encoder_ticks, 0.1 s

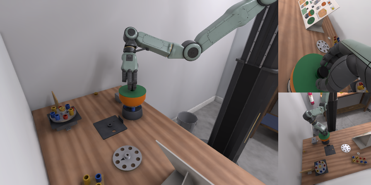R joints 19 41 67 38 -103 -78, 700 -85 1053, 0 0 -100, 35 94 0, 38, tips 19 28 149, 31 85 150, 8 84 150, -13 48 80. Torso joints 783. Base. Camera 922 596 1401, -31 -82 -48, -94 34 3
2267,2511,2812,2483,871,1158,38,19,28,149,31,85,150,8,84,150,-13,48,80,783,0,0,2048

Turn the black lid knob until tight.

2267,2511,2812,2483,871,1159,27,19,33,149,31,80,150,8,80,150,-13,48,80,783,0,0,2048
